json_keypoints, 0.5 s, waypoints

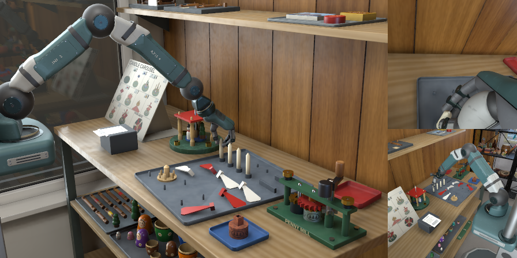R 695 -133 77, 10 33 -94, 73 -66 -16, 8, tips 15 35 124, 23 58 125, 7 58 125. Base. Camera -173 -1428 637, 48 82 -31, 86 -51 -3
{"arm": {"points": [683.8, -172.9, 189.4, 685.1, -123.7, 79.1, 705.6, -142.4, 74.6], "thumb": [15.2, 35.0, 124.2], "index": [23.4, 58.0, 125.4], "middle": [6.6, 58.3, 125.2]}, "base": [0.0, 0.0, 0.000]}

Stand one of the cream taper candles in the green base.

{"arm": {"points": [689.9, -168.5, 211.2, 693.6, -122.0, 100.2, 708.3, -135.2, 97.0], "thumb": [15.5, 43.1, 122.1], "index": [22.6, 54.3, 124.3], "middle": [6.4, 53.4, 123.3]}}
